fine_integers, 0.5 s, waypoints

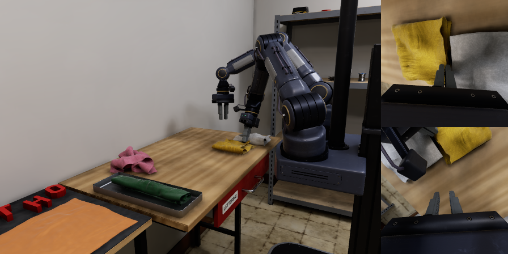R 518 -156 914, -7 14 -99, 48 87 8, 21. L 371 -88 828, 8 40 -91, -17 -90 -41, 2. Base. Camera -107 1166 1219, 52 -82 -24, -85 -52 -3
51774,-15573,91374,-7541,-29361,-1735,2147,37105,-8842,82762,-27117,2628,-640,184,0,0,0

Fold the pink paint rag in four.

51776,-15533,91384,-7541,-29365,-1728,2147,37046,-9315,83128,-27270,2662,-600,1578,-2,-12,-1
